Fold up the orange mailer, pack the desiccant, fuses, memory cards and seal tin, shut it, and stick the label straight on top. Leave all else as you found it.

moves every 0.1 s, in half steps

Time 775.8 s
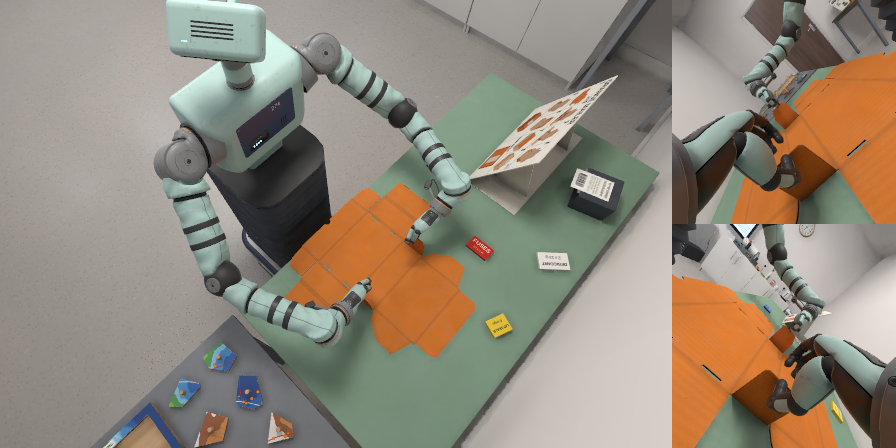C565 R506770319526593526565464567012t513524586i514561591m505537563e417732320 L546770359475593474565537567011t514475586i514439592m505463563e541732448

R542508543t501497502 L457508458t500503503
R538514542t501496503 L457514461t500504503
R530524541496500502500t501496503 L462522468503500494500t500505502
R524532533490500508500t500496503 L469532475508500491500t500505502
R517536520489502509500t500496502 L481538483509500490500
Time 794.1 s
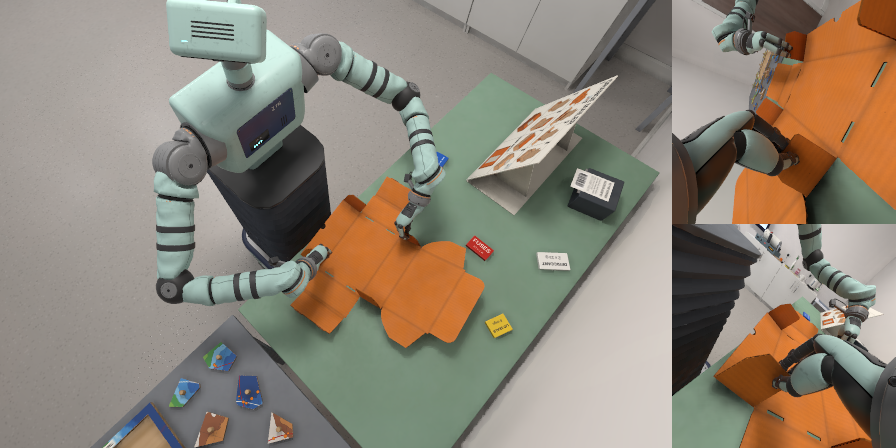C565 R475771346498598521570486571000t510535604i518544605m500547606e390728315 L540769364515593467572513569000t514468604i518458605m503459605e543731464

R525506482515502516500 L478502518481500480500
R525512482506502505500 L477506520485502487500
R519512485499502499500m503485492 L481506515493502493500
R508508491
L496506502
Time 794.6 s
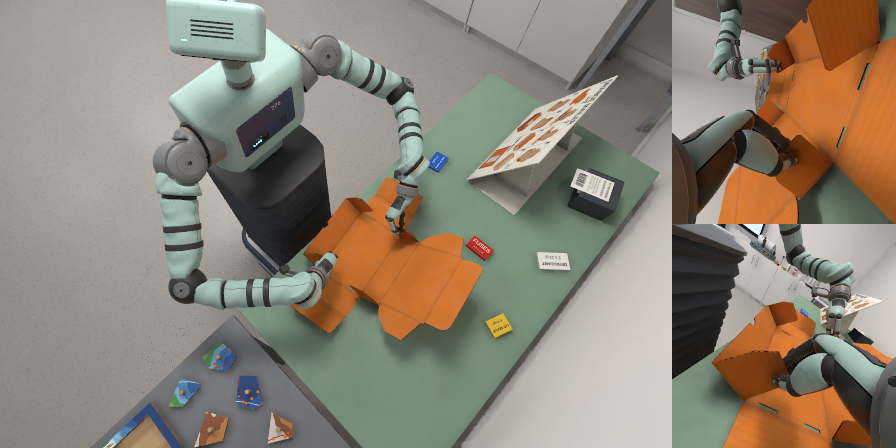C565 R480772342492596527571487569000t512536604i519545605m506548606e397728315 L537769367526587457573512567000t513468604i518458605m503459605e541735472

Rt505525486i497482491m498485491
hold
hold
R500504500
Ri498483491m502484490
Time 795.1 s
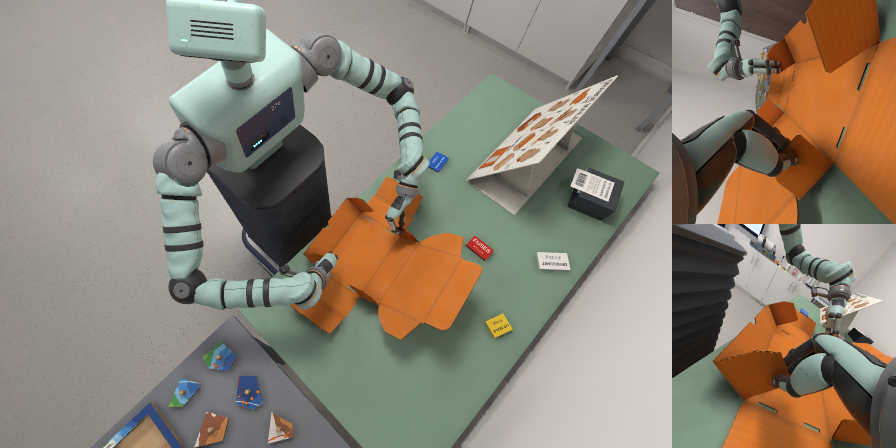C565 R480772342492596527571487569000t512536603i518544605m503548607e397728315 L536769367526586457573512567000t513468604i518458605m503459605e540735472

R501506496499496499500 L497506503501496501500
R501506487500488500500 L493504507501488501500
R501506484500484500500 L491504510502484504500
R501508484500482500500 L493504510503482506500
R503512484499486499500 L489506512501486501500
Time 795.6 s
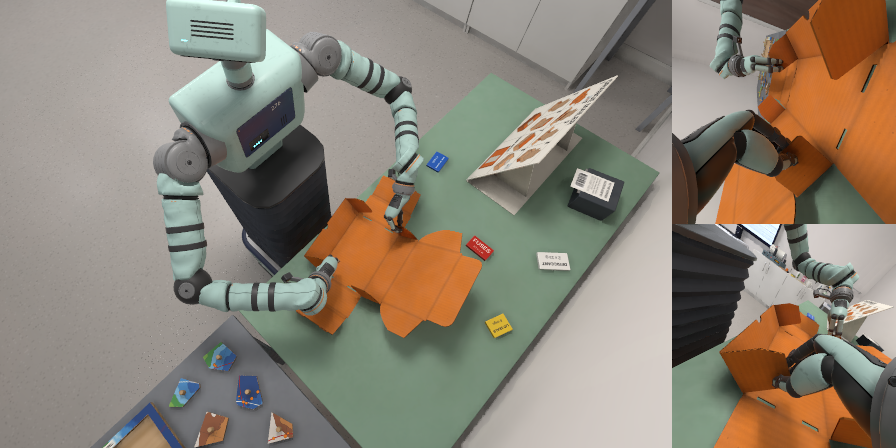C565 R480772339489596526563486577000t511536603i517544605m501547606e401727314 L536769369529587461565513575000t512468604i518458605m503459605e539737475

R509516487497494497500 L482508514498494496500
R511518491496498496500 L479512514497498494500
R510520492496500496500 L479516514495500493500
R511522494497500494500 L479520514495500493500
R511524494497500494500t506525487m504484490 L479522514495500493500
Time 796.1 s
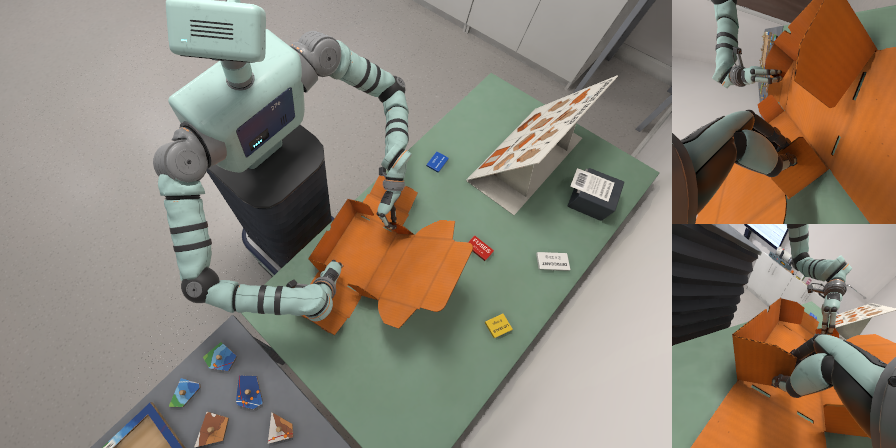C565 R483776336491597524560486579000t512536603i517544605m500547606e405729316 L531770372536583457563512577000t511467603i518458605m503458605e534741480

R508524494496500496500 L481524512495500493500
R507524495496502496500 L485528511497502492500
R506522497496502496500 L485530511495502490500t505474487i498522488
L486532509494500489500
R500508500499500499500 L490530508491500486500
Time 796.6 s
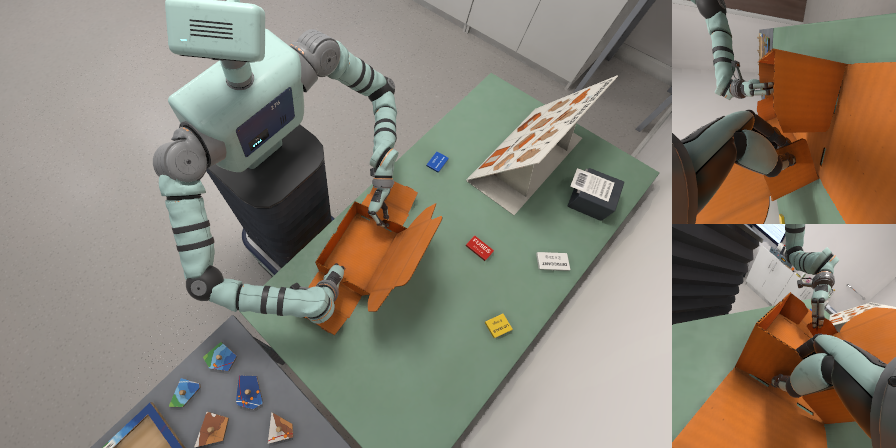C565 R485780335494597522560486579000t512536604i517544605m503547606e406731317 L526774375544576452565511576000t510466603i517457606m502458605e527747485

L496526504488500481500
L499522501486500477500
L499518501486500477500
L497514503489500482500
hold
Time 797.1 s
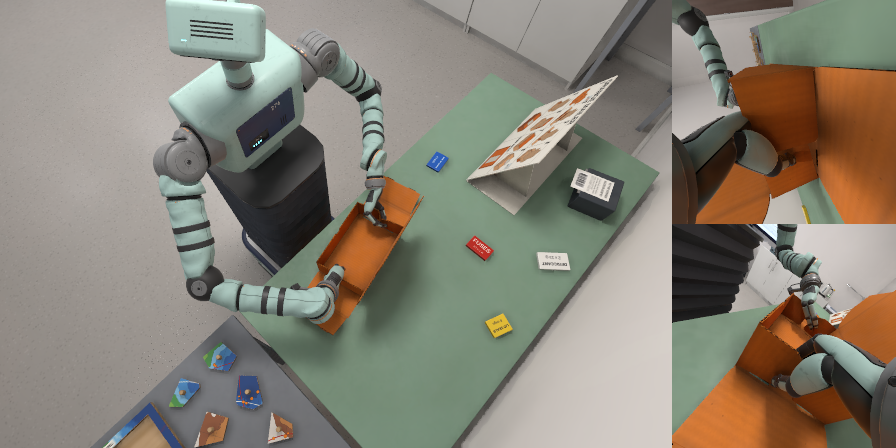C565 R486780334494597522560486579000t513535604i517544605m503546606e406731317 L525777376557559442566509574000t511466603i517457606m502458605e517752490

L501510501500500497500
Lt506475488i498523488m502511494
hold
hold
Lt506474487
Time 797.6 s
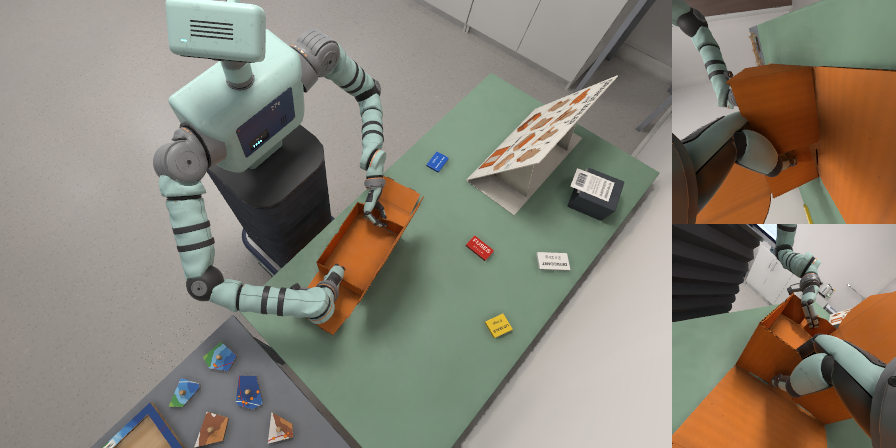C565 R486780334494597522560486579000t513535604i517544605m503546606e406731317 L525777376557559442566509574000t511467603i518458605m502458605e516752490

Rt504525487
hold
Rt502513494i500491496m501492495
R499500501t501500500i500499500m500499500
R499498501t500499500i500501500m500501500
Rt500499500i500502500m500502500 Lt507473486i498522487
R499490501t500499500i500502500m500502500
R500474497t500498500i500503500m500503500
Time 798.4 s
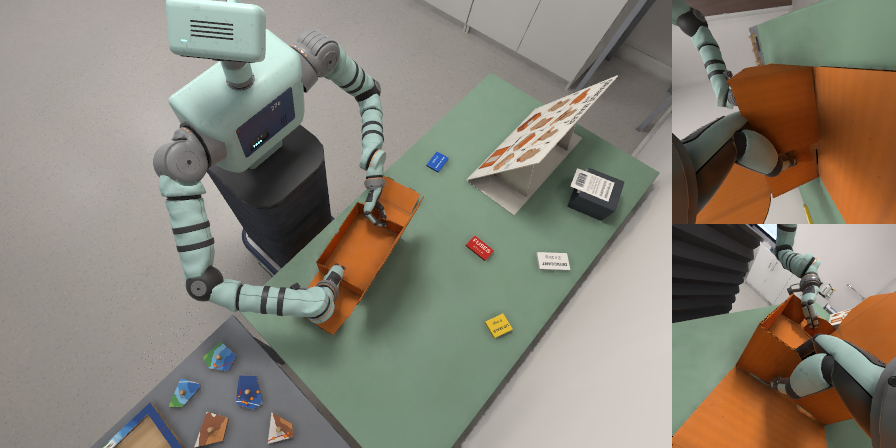C565 R485780335494597521560486579002t512532604i517547605m503548606e406731317 L525777376557559443566509574000t511467603i517458605m502458605e516752490

R500462494t501491500i500509500m500508500
R503458494t501490500i500509500m500508499
R502446489498498496500
R499428477497498492500
R491432457497498489500t500498500i501501500m500501500
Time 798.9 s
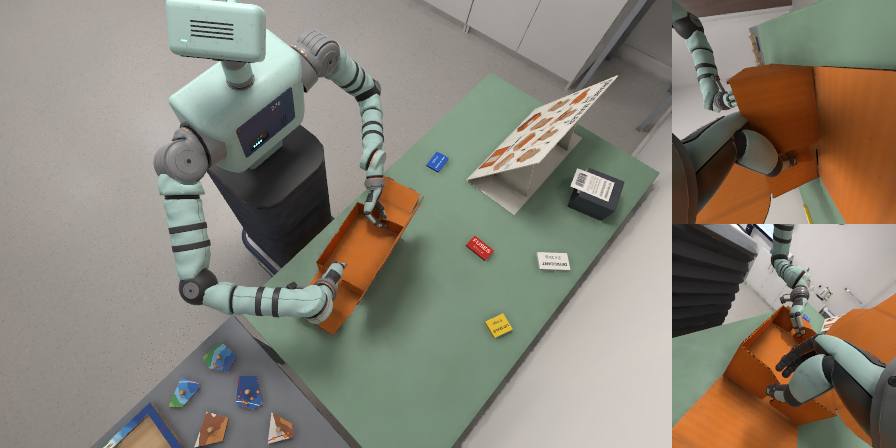C565 R486766331497598520559486580020t513523604i517556605m503556605e404724313 L525777376557559442566509574000t511467603i517458605m502458605e516752490

R475458432498496487500
R463482413498498490500
R457496407500498492500
R456502406500498492500
R457504407498498493500
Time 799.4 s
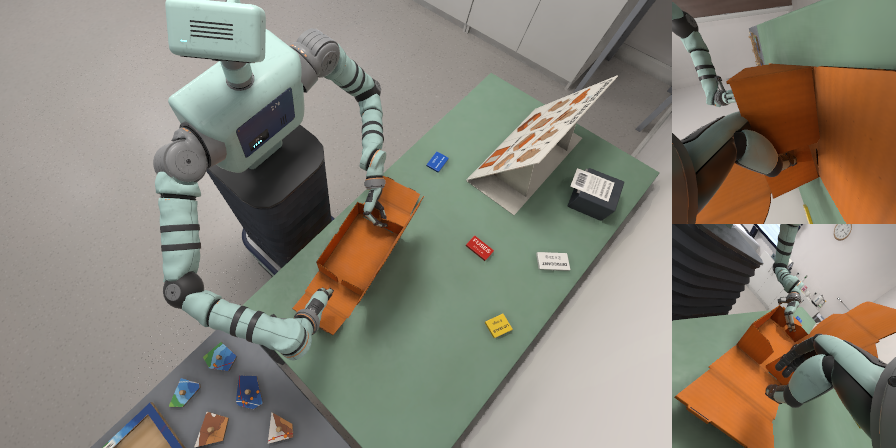C565 R476761308507598519555481581021t513522604i518556605m503557605e398719310 L525777376557559442566508574000t511467603i517458605m502458605e516752490

R460514416498498493500
R465528428501500493500
R476544449503500494500 Lt508474487i498523487m502511493
R487556475504500496500
R495560490504500496500
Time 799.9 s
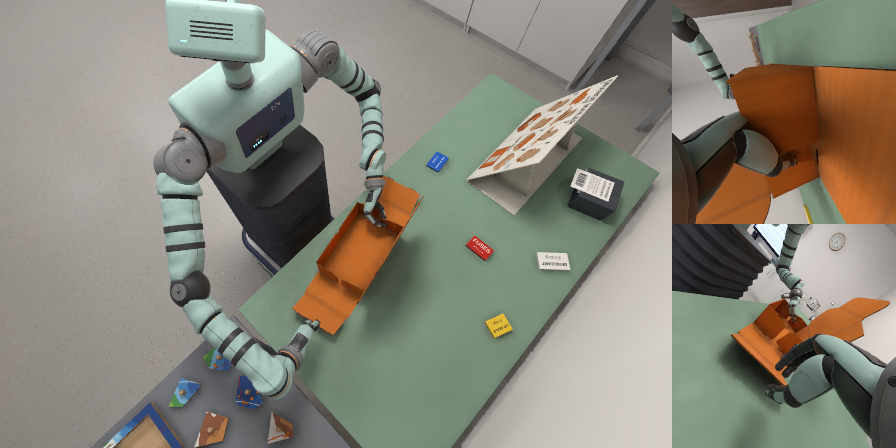C565 R468770291514597522553474581021t513522604i518556605m503557605e403721311 L525777376557559442566508574000t512467603i517458605m504458605e516752490

R498562496504500496500e546532520 Lm500509494
R500548500503500497500e542526519
R502522504e522512509
R500502503e504504501
R500498503500500500500e503500500
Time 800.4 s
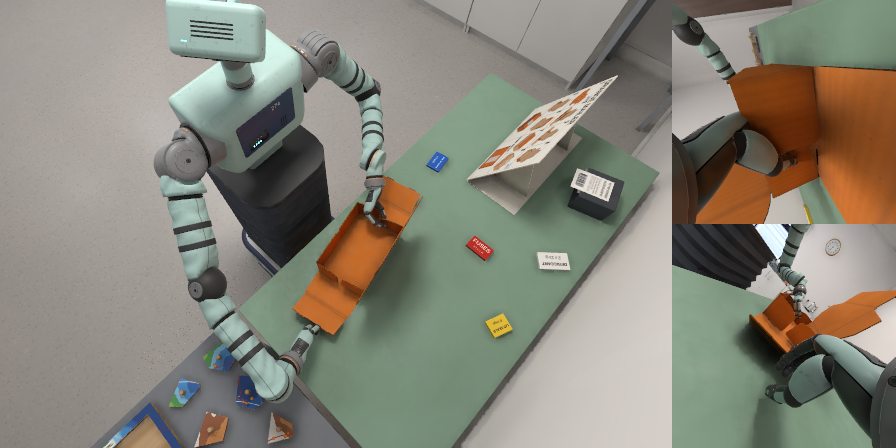C565 R468780290516596524552471580021t513522604i518556605m503556605e410726315 L525777376557559442566508574000t512467603i518458605m503458605e516752490

hold
hold
R505496510511500494500t500494500i500507500m500507500 L500512500500500500500
R509496517522500488500t500488500i500512500m500513500 L499514501503500503500
R514494521525500485500t500485500i500515500m500516500 L500514503504502504500
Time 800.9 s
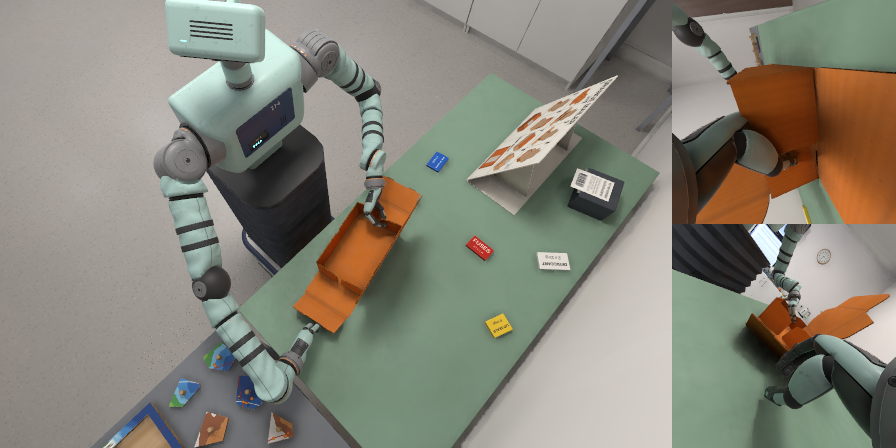C565 R469780292521592532550461577030t513518604i518562605m504560605e414725315 L525777376556560443566509575000t512467603i518458605m503458605e517752490

R515492522522500485500m500519499 L500514503502502504500
R516492528521500486500m500515499 L501514501501500501500
R516494533521500489500m500511499e547490513 L501512501
R519494533515498492500e529502513
R522492533512498492500m500502500e489532515 L501512501499500499500
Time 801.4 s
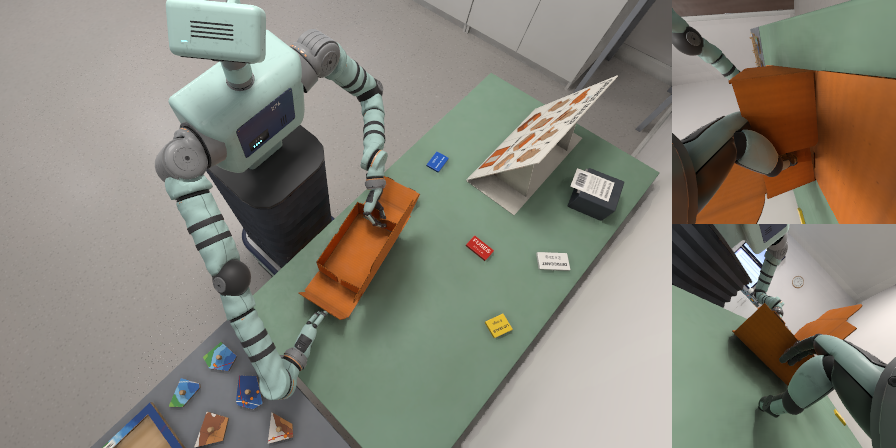C565 R474779300532581549544441568057t513506604i518572605m504580604e426724318 L525778376554563444566509574000t512467603i518458605m503458605e518752490

R522482536511500494500m500499500e459558522
R522472539510502492500m500497501e455562526 Lt505472486i498520489
R529462548505500483500m500496501e460556529
R535460556500498473500m500498501
R540464563493498469500m500499501
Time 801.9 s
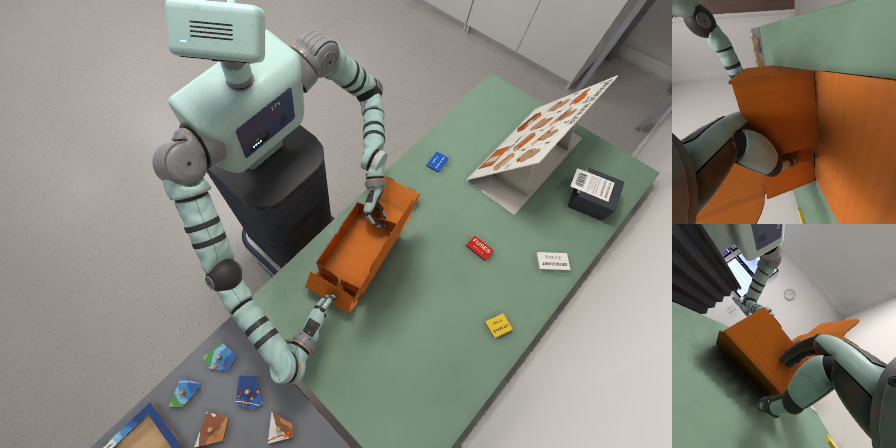C565 R481772309540574554537433564054t513506604i518571605m504575605e415740326 L525778376554563444566509574000t511467603i518457605m503458605e518752490

R544468567487500467500m500498501
R541480562486500468500
R535490553484500472500m500498500
R531498547482502481500i499500501
R525502541480504490500
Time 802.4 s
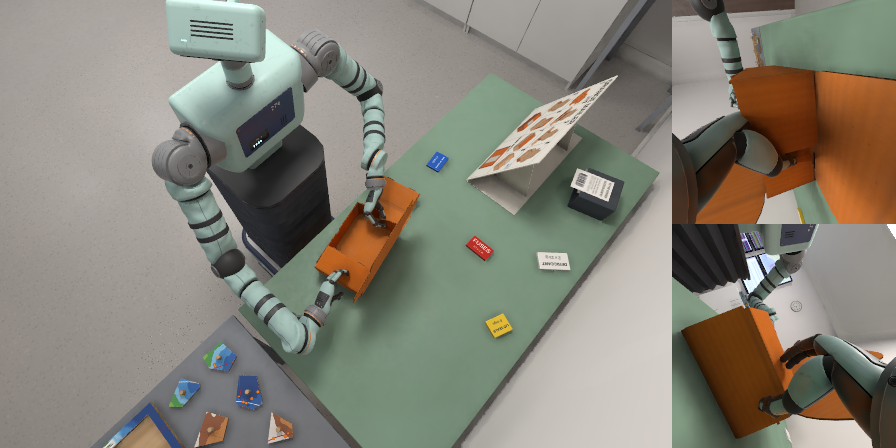C565 R493766325560567543518436575054t513506604i518573605m504573605e413750338 L525778376554563444566509574000t511467603i518457605m503458605e518752490

R515506535476508500500
R506512529474512508500
R507516522471514514500i501498500
R511516515472514516500
R507508507483510509500
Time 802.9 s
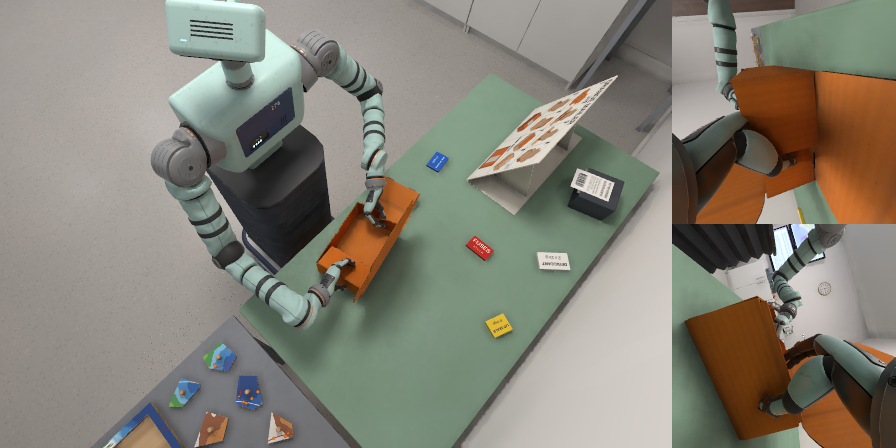C565 R496770331558580518531459586053t513506604i517573606m504572605e411756346 L525778376554563444566509575000t511467603i518457605m503458605e518752490

hold
hold
R503506497493504505500t500504500i501501500m500497500
R506514497486508509500t500506500i500501500m500492500
R504516498485508511500m500495500
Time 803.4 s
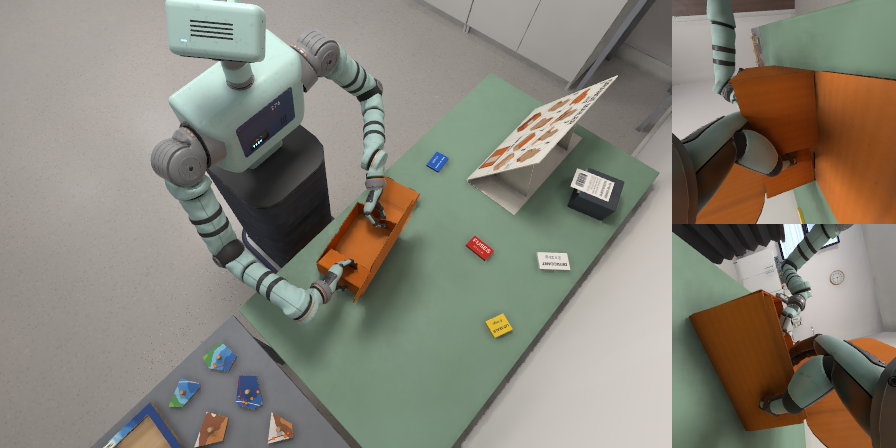C565 R497772331555583509537466587050t513509604i518574605m504570605e410757347 L525778376554563444566509575000t511467603i518457605m503458605e518752490

R501514499485508511500t500505500i500501500m500495500
R500512497488508508500t500504500m500501500
R498514496489506506500t500500501
R500512497490506505500t500506500i500496500m500497500
R500510497493504505500i500495500
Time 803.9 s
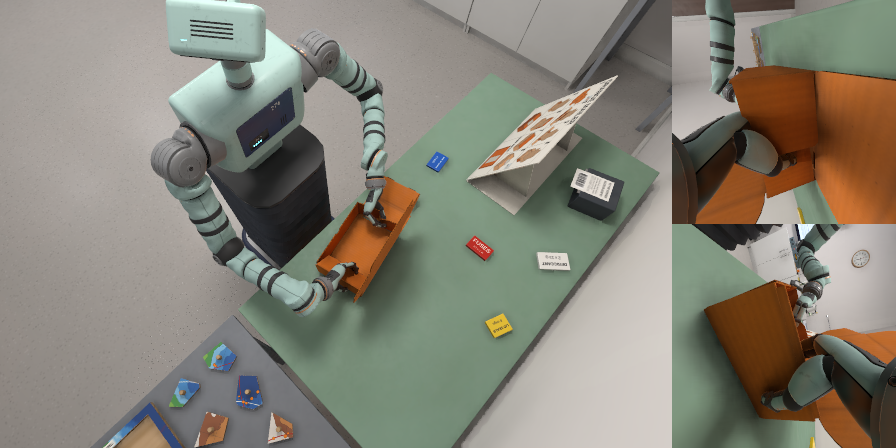C565 R497776330549587496544479587046t513513605i518575605m504569605e410758349 L525778376554563444566509575000t511467603i518457605m503458605e518752490

R499506499496502504500
Rt500505499i500495500m500495499
Rt501506499i500495500m500495499
Rt501507499i500495500m500495499
Rt501508499i500495500m500494500
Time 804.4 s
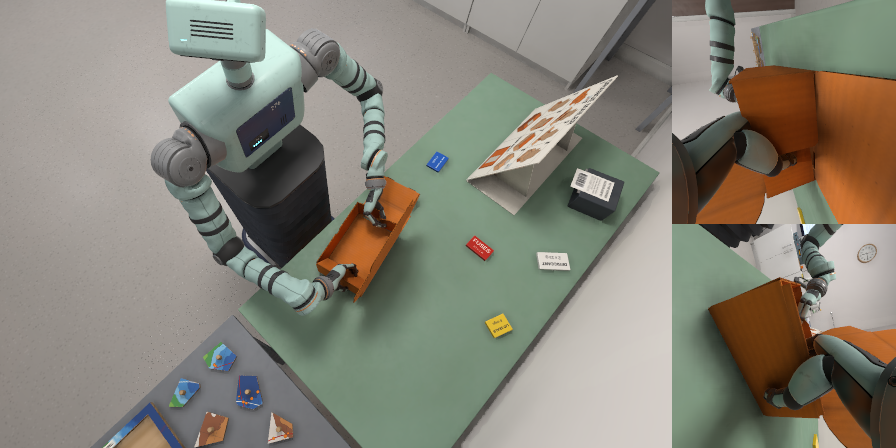C565 R497777330547588494546481587035t513518604i518569606m504564605e410758349 L525778376554563444566509575000t511467603i518457605m503458605e518752490

Rt501509498i500494499m500494499
R499498499t501511498i500494499m500494499
R498500496t501513497i500494499m500494498
R498500496t501513497i500495499m500494499 Lt507473486i498521488m501510494
R497500497t501513497i500494499m500494499
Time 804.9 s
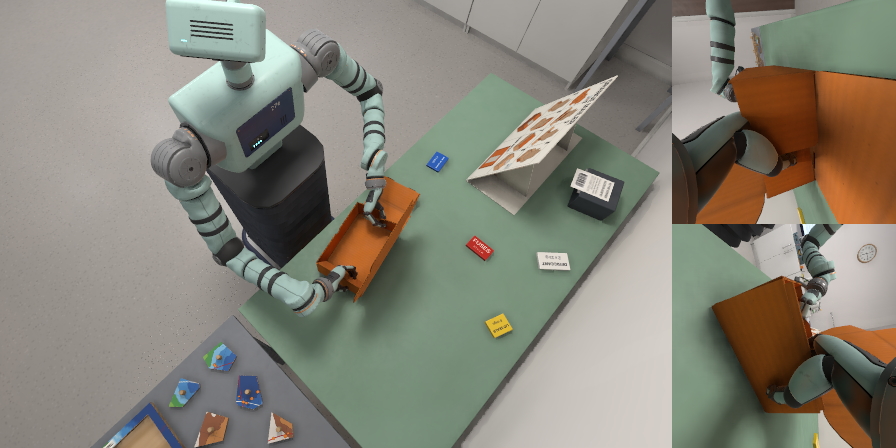C565 R497778329547588494545481587026t513523603i518563605m504560605e410758349 L525778376554563444566509574000t511467603i518457605m503458605e518752490

R496500496t501513497i499493499m500493499
R497500494t502513497i499492499m500492498
R497500494t502513496i499491498m500490497
R497502497t502514496i500490498m500489497
R497504497i500489498m500488497
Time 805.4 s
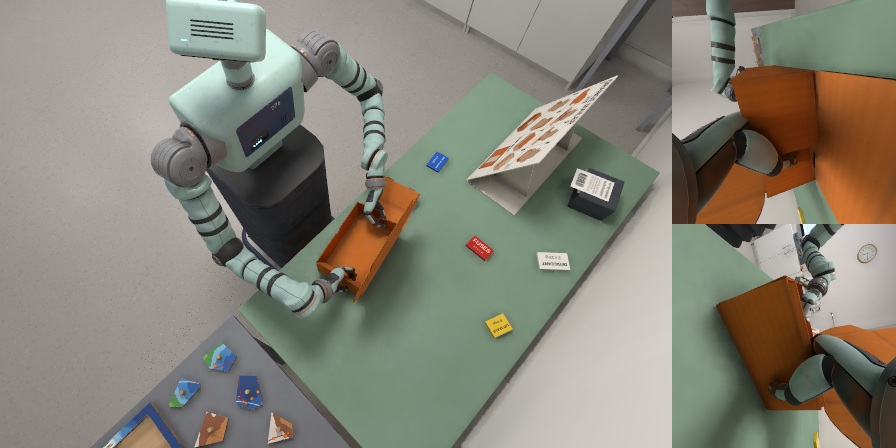C565 R496778328547588494545481587020t512528603i517561605m504559605e409758348 L525778376554563444566509574000t512467603i518458605m504458605e518752490

R498506496t503515495i500489498
R498508496t503516494i500488497m500488496
R499512499t504516494i500488497m500488496
R499514499t504516494i500488497m500488495
R500516500500500500500t505516494m501488496
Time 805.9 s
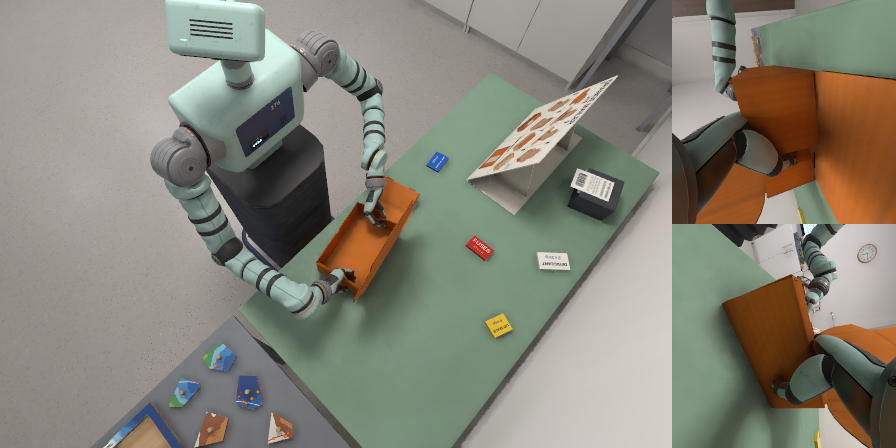C565 R496779327547588494546481587011t511531602i518556604m503555605e409758348 L525778376554563444566509574000t512467603i518458605m504458605e518752490

Rt506517494i499490497m501489496
Rt505519492i499490497m501492497
hold
Rt505520491i500489497m500492497
hold
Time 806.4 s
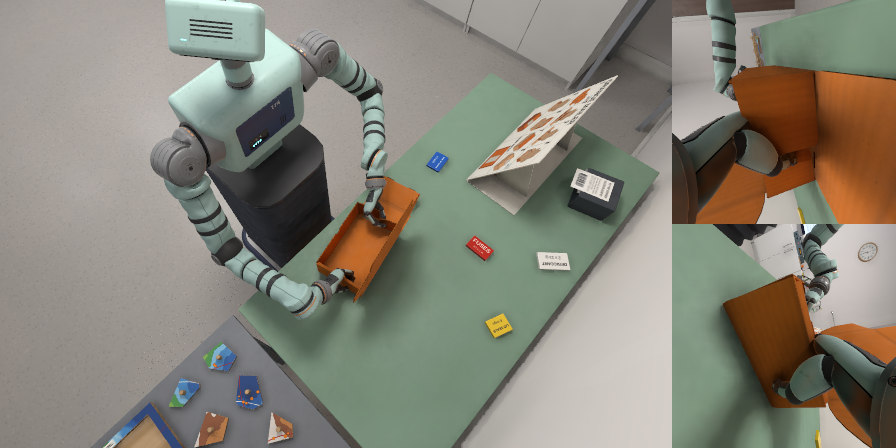C565 R495780327547588494546482587008t511532602i517553604m504553604e409758348 L525778376554563444566509574000t512467603i518458605m504458605e518752490

R501514501t505517493i500492497m500493497
R501518501t504513495i500495498m500495498
R501520501t504510497i500497499m500496499
R501524501t504508498i500499500m500497499
R501526501t504506498i499500500
